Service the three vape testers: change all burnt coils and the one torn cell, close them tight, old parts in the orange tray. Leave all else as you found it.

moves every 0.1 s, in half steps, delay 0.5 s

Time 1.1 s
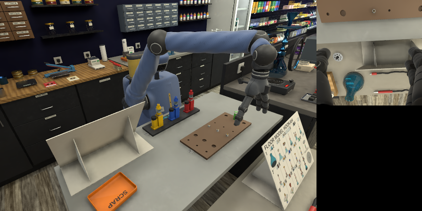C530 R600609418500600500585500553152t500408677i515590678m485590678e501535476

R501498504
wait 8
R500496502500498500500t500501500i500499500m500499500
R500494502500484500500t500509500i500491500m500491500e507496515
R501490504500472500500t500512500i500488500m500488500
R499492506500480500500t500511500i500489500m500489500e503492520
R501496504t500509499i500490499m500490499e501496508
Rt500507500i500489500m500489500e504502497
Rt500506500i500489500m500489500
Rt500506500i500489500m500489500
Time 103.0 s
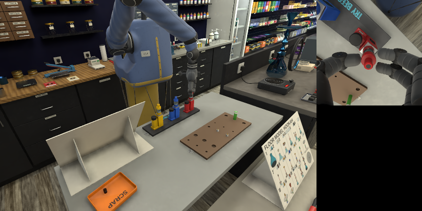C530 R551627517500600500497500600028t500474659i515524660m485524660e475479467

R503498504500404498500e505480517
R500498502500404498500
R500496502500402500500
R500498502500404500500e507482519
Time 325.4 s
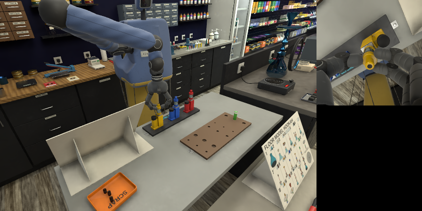C530 R496626473500600500401500515016t500478659i515517659m485517660e400497450

R499498504500596500500e500500502
R499498506498594500500e500494502
R501498506498594500500e498500500
R501498506500596500500
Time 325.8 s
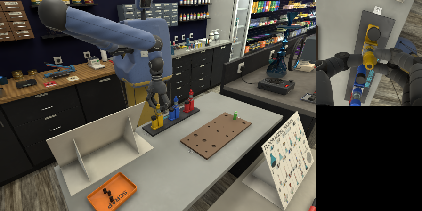C530 R496626473500600500436500577016t500478659i515517659m485517660e399499450

R499498506500596500500e493512497
R501498506500596500500
R501498506498598502500e497510494
R501498506498598500500
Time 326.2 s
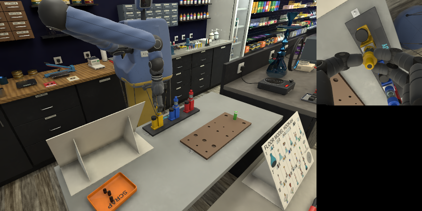C530 R496626472500600500511500599016t500478659i515517659m485517660e399498450

R501498506498596500500e495510497
R501498506500596500500
R501498506500596500500e496510499
R503498506500596500500
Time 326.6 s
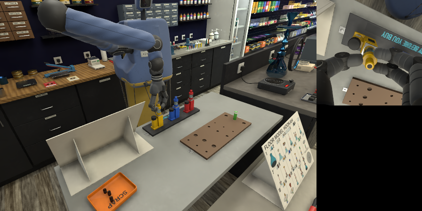C530 R496626472500600500574500567017t500478659i515517659m485517660e399500449

R503498506498596500500e497510496
R503498504498590500500
R503498504500578500500
R503498504500560500500t500504498i500498499m500497498e496508499
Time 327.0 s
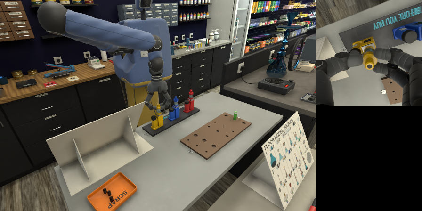C530 R496626473500600500600500510017t500478659i515517659m485517660e398502449

R503498504500536500500t500501500i500499500m500499500
R503498504500506500500t500499500i500501500m500501500
R503498504500474500500t500497500i500503500m500503500
R503498504500444502500t500496500i500504500m500504500e500498500
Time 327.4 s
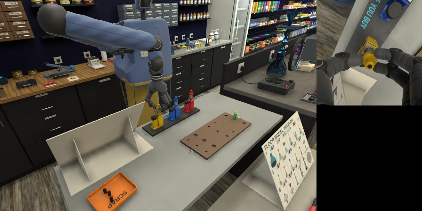C530 R496626473500600500581500442017t500478659i515517659m485517660e398504448

R501498504500420502500t500496500i500504500m500504500
R500498502500406500500t500498500i500504500m500505500e496494503
R500498502500402500500t500500499
R500496502500402500500e496492503
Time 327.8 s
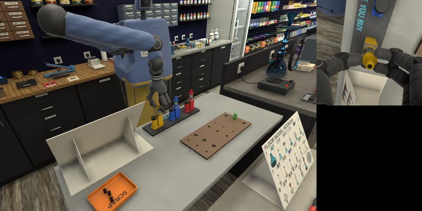C530 R496626473500600500580500440020t500476659i515518660m485519661e398504448

R503496504500404500500t500501500
R503496504500402500500t500501500m500500499e496494503
R501498504500404500500
R500498502500404500500i500501501e496494503
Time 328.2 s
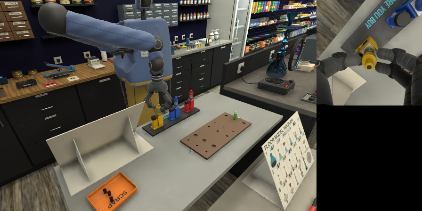C530 R496627473500600500600500502028t500473659i515523659m485524661e399502448

R500498502500404500500
R503498504500402500500e498494502
R503498504500402500500
R501496504500402500500e499492504
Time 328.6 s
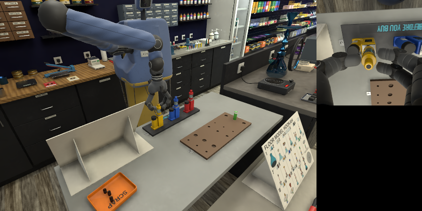C530 R496626473500600500574500568028t500474659i515523659m485524660e399501449

R500496502500402500500
R500498502500402500500e499494504
R501498504500404500500
R501496504500404500500e496496503
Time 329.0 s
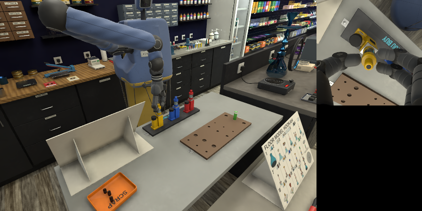C530 R496627473500600500510500599028t500474659i515524660m485524660e400499450

R500496502500402500500
R500498502500404500500e501494504
R501498504500404500500
R501496504500404500500e501494504
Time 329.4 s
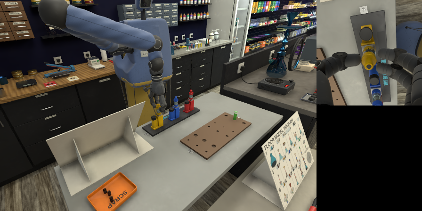C530 R496627473500600500441500581028t500474659i515524660m485524660e400496450

R501498504500404500500
R502498502500402500500e498494502
R500498502502402500500
R500496502500404500500e499492504
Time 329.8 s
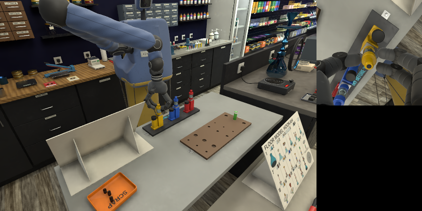C530 R496626473500600500402500521028t500474659i515524660m485524660e401494451

R501498504500404500500
R503496504500404500500e503492504
R501498504500404500500
R500498502500412500500
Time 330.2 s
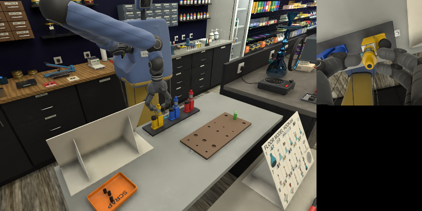C530 R496627473500600500413500451028t500474659i515524660m485524660e401493452

R500498502500428500500t500503500i500497500m500498501e499494504
R500498502500452500500t500505500i500495500m500496501
R501496504500474500500i500495500m500495500
R501496504500488500500t500499500i500495500m500495500
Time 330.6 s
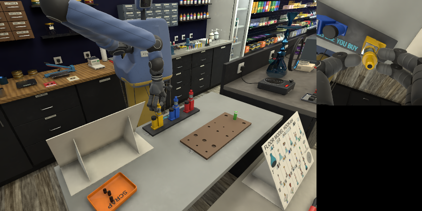C530 R496626473500600500468500405028t500474659i515524660m485524660e403490453

Ri500495500m500495500
Ri500499500m500495500
Rt500501499i500499499m500499499
R501498504500502500500t500504498i500497498m500498498
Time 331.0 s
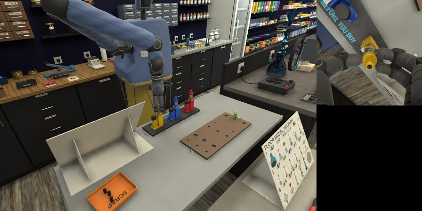C530 R496626473500600500507500400020t500477659i515520660m485521660e403489453

R501498504500520500500t500507497i500495497m500497497
R501498504500542500500t500505498
R501496504500566500500t500505498i500495498m500495498
R500496502498586500500t500505498i500494498e495510497
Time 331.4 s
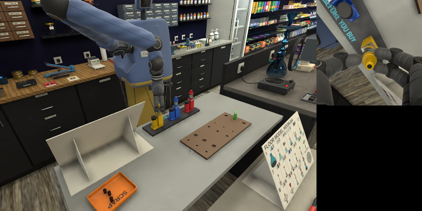C530 R496626473500600500508500400020t500476659i515518661m485518660e403489454

R500498502498596500500t500506498m500494498
R501496504500598500500t500507497e495514497
R501498504500596500500i500494497
R501498504500596500500e493512495
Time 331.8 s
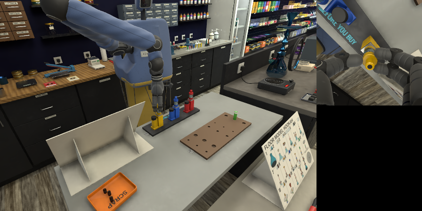C530 R496627473500600500479500402018t500478658i515518660m485518659e402490453

R501496504500596500500
R501498504498598500500
R501498504498598500500e495514497
R501496504500598500500
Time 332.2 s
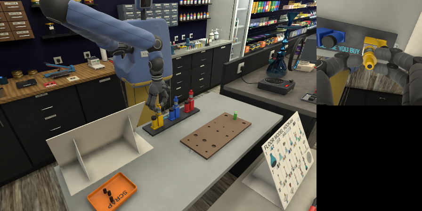C530 R496627473500600500419500441017t500478658i515517660m485517660e402492452

R501496504500598500500e491512497
R499498504498596500500
R501498504498596500500e495512497
R501498504500596500500
